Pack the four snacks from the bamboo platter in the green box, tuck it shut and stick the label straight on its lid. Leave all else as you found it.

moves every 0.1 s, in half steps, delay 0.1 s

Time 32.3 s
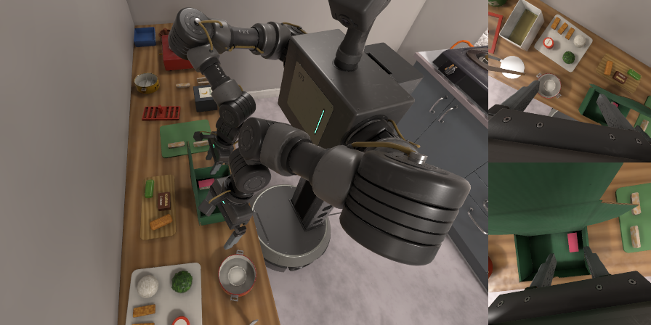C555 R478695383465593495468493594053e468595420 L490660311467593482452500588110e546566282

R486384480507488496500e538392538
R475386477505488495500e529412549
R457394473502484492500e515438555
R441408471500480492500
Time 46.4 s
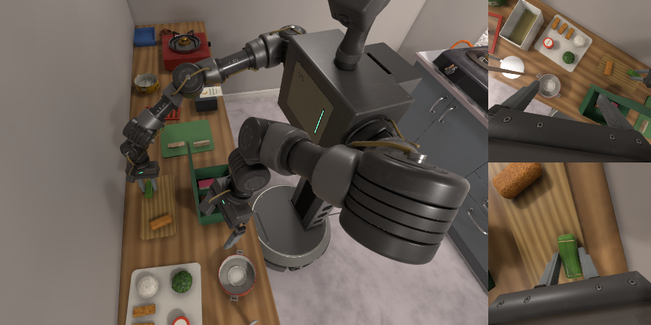C555 R414733377503597476401500487035e460639428 L490660311467593482452500588110e546566282

hold
R500500500500500500497
hold
hold
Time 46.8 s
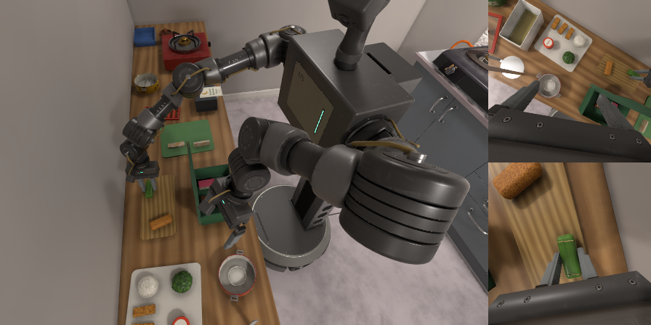C555 R414733377503597476401500487031e460639428 L490660311467593482452500588110e546566282

hold
R501500502500500500497
R501500502500500500496
R500500500500500500508
R500500500
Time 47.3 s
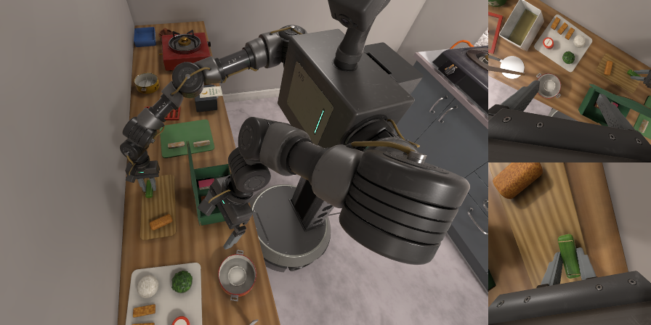C555 R414733377503597476401500487028e460639428 L490660311467593482452500588110e546566282

R500500500500500500508
hold
hold
R500480500
R502454500
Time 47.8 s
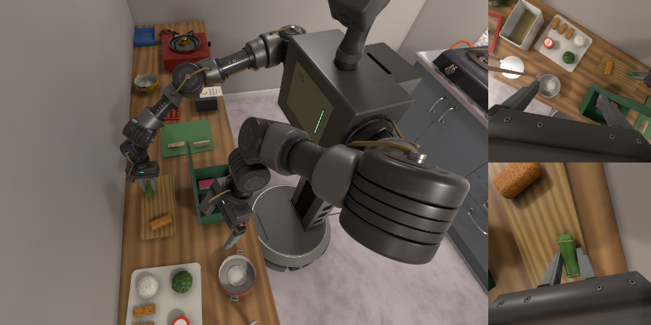C555 R414733377503597476401500487027e460639428 L490660311467593482452500588110e546566282

R503426505500506500500
R511410515500512500500
R523402533502528499500
R535404548505540497500
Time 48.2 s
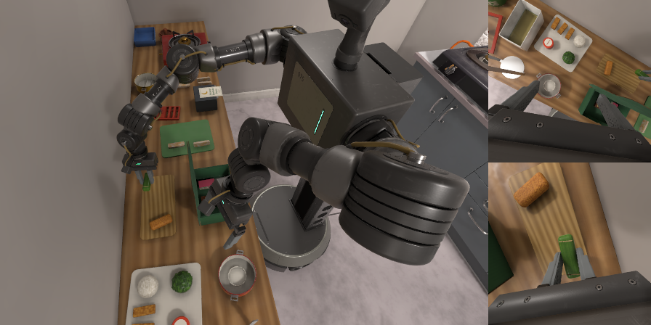C555 R416718378501597476400500493027e457628435 L490660311467593482452500588110e546566282

R548408557505546497500
R557410562505548497500
R565416562503546497500
R570420559503542495500
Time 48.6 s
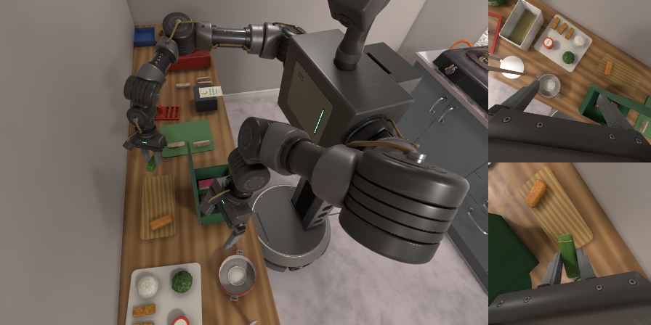C555 R427698391495598480404501528027e453611459 L490660311467593482452500588110e546566282

R577426556504538493500
R582430551504536493500
R591436548503534495500e514450551
R599444539501532494500e519436538
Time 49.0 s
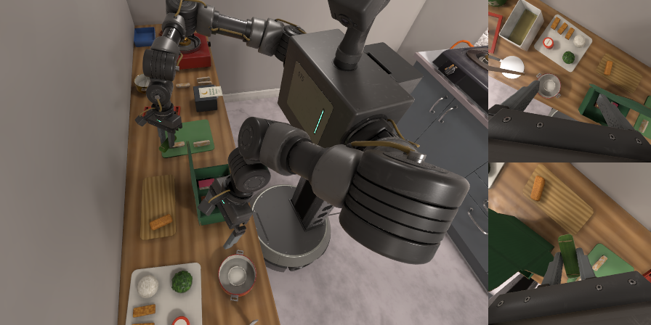C555 R443684401493598482414503551027e455602472 L490660311467593482452500588110e546566282

R608458529502532492500e519440523
R613472516500532492500
R614498498500532494500
R609524478500532498500
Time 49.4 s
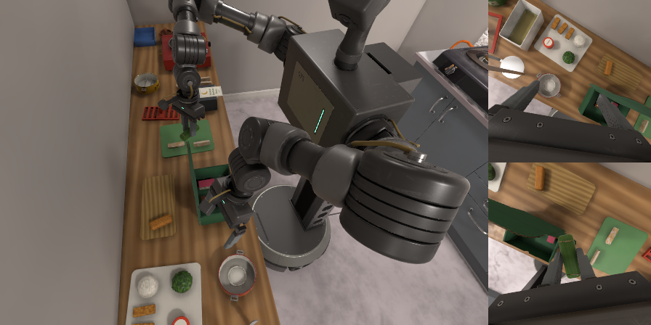C555 R464678405492598483427506568027e458594474 L490660311467593482452500588110e546566282

R595552460500534500500
R578568445500534502500
R559580438499536504500e504536359
R545586435500538506500e519528348
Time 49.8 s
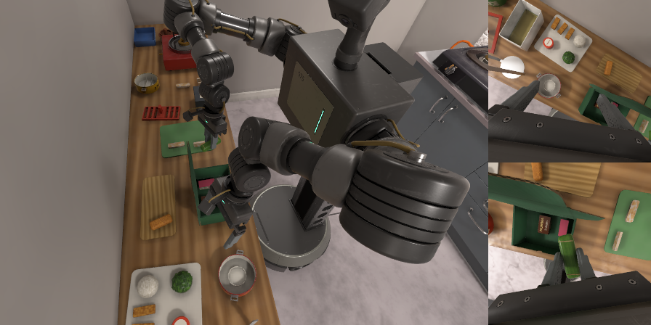C555 R480690395487598486445505583027e457598450 L490660311467593482452500588110e546566282

R531592434502540507500e529538351
R522590435502540509500e531556368
R513582439500540508500e534564387
R507566448500534506500
